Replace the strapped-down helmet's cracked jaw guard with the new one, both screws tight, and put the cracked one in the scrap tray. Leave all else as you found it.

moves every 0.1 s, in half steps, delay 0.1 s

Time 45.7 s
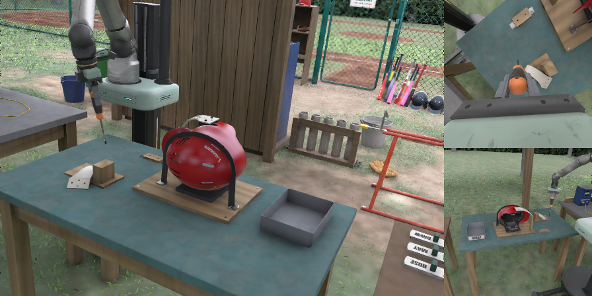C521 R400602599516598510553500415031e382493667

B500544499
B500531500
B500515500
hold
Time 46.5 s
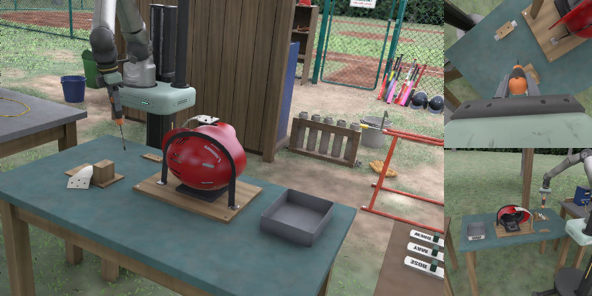C521 R418602589516598510553500415031e399493657

R513484499499506502490
R529464497501514503500
R550438494502524505500
R566420492503534508500
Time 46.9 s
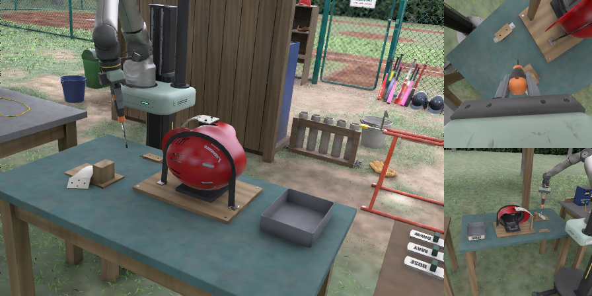C521 R421598589515598510549501413031e402491658

R574410493503538510500
R577408492501538507500
R575406492501538507500
R577408492501538507500
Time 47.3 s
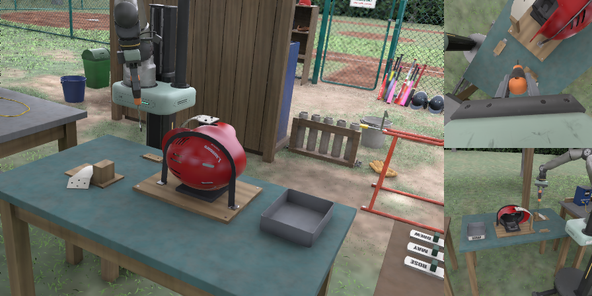C521 R436579587512599508523505403031e412486664

R579414491501538507500
R582424490500538506500
R588438490500540506500
R595452489500540506500
